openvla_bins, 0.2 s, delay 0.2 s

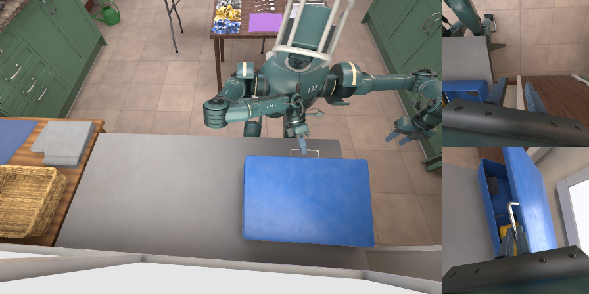R 338 12 811, 33 89 31, -8 35 -93, 8. L 723 -28 822, 3 46 88, 95 26 -17, 41. Base. Camera 1725, -5 -46 -89

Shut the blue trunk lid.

129 131 141 131 128 128 12 128 128 128 128 128 128 96 128 128 128
